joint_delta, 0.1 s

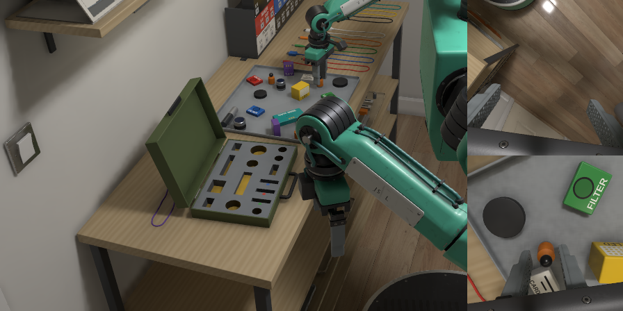R joints 88 90 -112 108 -98 66 -135, 417 -557 35, 0 0 -100, 44 90 0, 34. L joints 110 96 -82 125 105 -115 49, 342 490 344, -1 0 -100, -30 96 0, 110. Torso joints 661. Base. Camera 295 1333 1118, 19 -79 -59, -98 -16 -10

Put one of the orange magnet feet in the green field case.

R500500500500501501500466 B500500500
